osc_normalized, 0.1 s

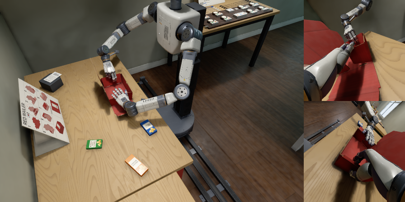R 501 -124 48, 1 7 -100, 4 100 7, 20, tips 16 33 123, 23 69 124, 6 68 123, -10 44 56, -22 41 51. L 516 118 13, -5 -52 -85, -11 85 -51, 29, tips 57 -104 74, 27 -143 97, 4 -154 102, -18 -145 97, -39 -123 85. Base. Camera 803 1122 1041, -32 -63 -71, -88 47 -1

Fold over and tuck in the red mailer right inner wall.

[0.003, 0.003, 0.018, 0.099, -0.002, 0.002, 0.49, 0.000, 0.000, 0.000, 0.000, 0.000, 0.000, 0.000, 0.000, 0.000, 0.000, 0.000, 0.000, 0.000, 0.000, 0.000, 0.000, 0.000, 0.000, 0.000, 0.000, 0.000, 0.38, 0.000, 0.000, 0.000, 0.000, 0.000, 0.000, 0.000, 0.000, 0.000, 0.000, 0.000, 0.000, 0.002, 0.001, 0.006, 0.000, 0.000, 0.000]
